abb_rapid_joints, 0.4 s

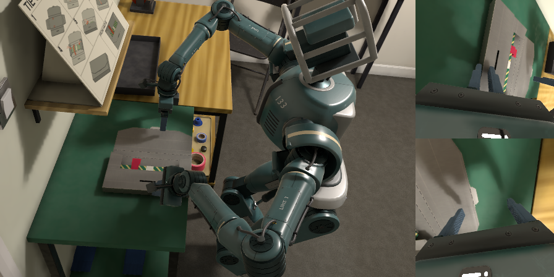R joints 106 27 -117 96 -82 69 56, 482 -112 39, 7 -1 -100, 16 -99 2, 96. L joints 98 72 -117 128 -124 38 84, 442 210 35, 53 -37 -76, 7 -88 47, 16. Torso joints 302. Base. Camera 311 911 989, 0 -71 -71, -99 -10 10
T_ROB_R: MoveAbsJ [105.6,27.2,-116.5,96.3,-81.7,68.8,55.9], vmax, fine, tool0;
T_ROB_R: g_MoveTo 96.2;
T_ROB_L: MoveAbsJ [98.0,71.8,-117.2,128.5,-124.1,37.7,84.0], vmax, fine, tool0;
T_ROB_L: g_MoveTo 16.2;
Set_torso [301.8];
Set_base [0.0,0.0,0.0];

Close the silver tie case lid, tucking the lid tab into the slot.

T_ROB_R: MoveAbsJ [104.8,32.7,-117.8,96.8,-80.9,71.0,48.5], vmax, fine, tool0;
T_ROB_R: g_MoveTo 109.4;
T_ROB_L: MoveAbsJ [96.9,70.3,-118.0,127.1,-124.6,38.4,84.6], vmax, fine, tool0;
T_ROB_L: g_MoveTo 15.3;
Set_torso [300.8];
Set_base [0.0,-0.1,0.0];
